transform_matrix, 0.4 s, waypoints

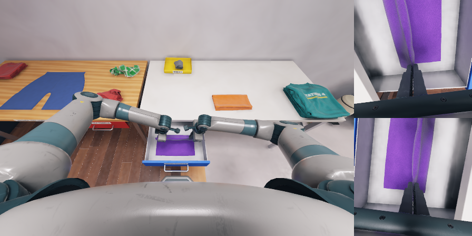R 461 -99 785, 10 17 -98, 100 -1 10, 4. L 460 115 785, 10 19 -98, -99 1 -10, 4. Base. Head 0 57. Camera 126 0 1570, 54 0 -84, 0 -100 0
right matrix: -0.005 0.995 0.098 0.461 0.985 -0.012 0.173 -0.099 0.173 0.097 -0.980 0.785; gripper: 0.004
left matrix: 0.005 -0.995 0.101 0.460 -0.981 0.015 0.192 0.115 -0.192 -0.100 -0.976 0.785; gripper: 0.004
base: 0.000 0.000 0.000
head: 0.001 1.000

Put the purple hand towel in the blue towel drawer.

right matrix: -0.004 0.983 0.182 0.412 0.985 -0.028 0.171 -0.098 0.173 0.180 -0.968 0.739; gripper: 0.000
left matrix: 0.009 -0.983 0.184 0.411 -0.982 0.026 0.186 0.115 -0.188 -0.182 -0.965 0.738; gripper: 0.000
head: -0.001 0.999
